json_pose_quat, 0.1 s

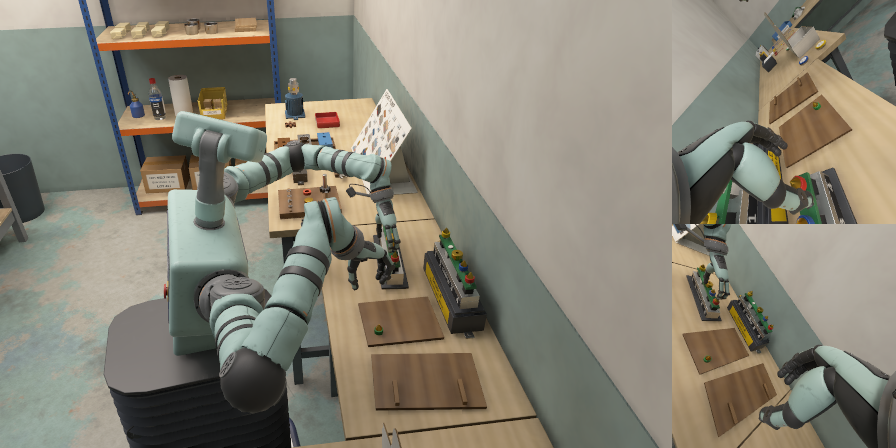R 348 -272 335, 0 0 -100, 98 17 0, 42, tips 13 12 105, 18 66 105, 3 67 105. L 525 84 152, 0 1 -100, -12 99 1, 60, tips 13 -3 104, 18 -76 105, 3 -76 105. Base. Camera 76 -1029 1002, 22 80 -55, 96 -27 -1
{"right": {"position": [0.348, -0.272, 0.335], "rotation": [0.002, -0.642, -0.766, -0.001], "gripper": 0.042, "thumb": [0.013, 0.012, 0.105], "index": [0.018, 0.066, 0.105], "middle": [0.003, 0.067, 0.105]}, "left": {"position": [0.525, 0.084, 0.152], "rotation": [0.002, -0.061, 0.998, 0.004], "gripper": 0.060, "thumb": [0.013, -0.003, 0.104], "index": [0.018, -0.076, 0.105], "middle": [0.003, -0.076, 0.105]}, "base": [0.000, 0.000, 0.000]}

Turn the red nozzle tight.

{"right": {"thumb": [0.013, 0.011, 0.105], "index": [0.018, 0.066, 0.106]}, "left": {"position": [0.514, 0.085, 0.162], "rotation": [0.001, -0.208, 0.978, -0.002], "index": [0.017, -0.076, 0.105]}}
